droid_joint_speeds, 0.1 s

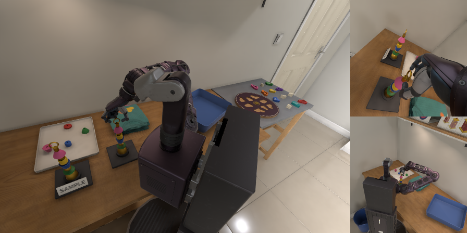R joints 125 60 -91 140 105 -61 49, 324 -65 207, -12 15 -98, 76 65 1, 23, tips 13 15 91, 13 64 92, 6 37 62, -9 33 55, -18 33 50. Torso joints 524. Base. Camera -62 280 656, 28 -72 -63, -90 -43 10

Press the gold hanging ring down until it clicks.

[0.17, -0.07, 0.22, -0.29, 0.39, -0.24, -0.16, 0.71, 0.000, 0.000, 0.000, 0.000, 0.000, 0.000, 0.000, 0.000, 0.000, 0.000, 0.000, 0.000, 0.000, 0.000, 0.000, 0.000, 0.000, 0.000, 0.00]
